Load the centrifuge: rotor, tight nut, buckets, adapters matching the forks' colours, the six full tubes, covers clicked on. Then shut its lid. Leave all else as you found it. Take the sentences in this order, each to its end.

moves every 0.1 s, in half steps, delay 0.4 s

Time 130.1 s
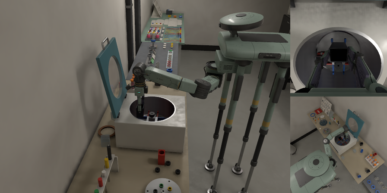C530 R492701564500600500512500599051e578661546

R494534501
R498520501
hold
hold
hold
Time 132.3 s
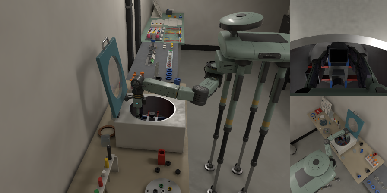C530 R489721565500600500512500599065e576671544

R501474502
R500446504
R503418512
R504406523500500500492
R510410548500502500500
R517428571
R521456594500504500500
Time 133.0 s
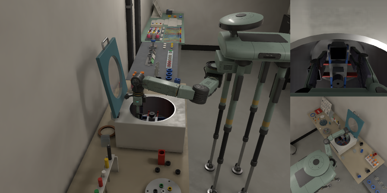C530 R489714565500600500512500599065e576666546

R523480605
R522494608502504499500
R525498608
R525502608502504499500
R525504613e466494525
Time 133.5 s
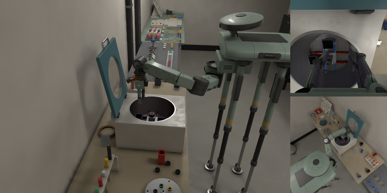C530 R493695582499600500514500599057e574656550

R523506610500502500500e461498528
R525510608500502500500e461494532
R526516610502504499500
R525518608502504499500
R522520608
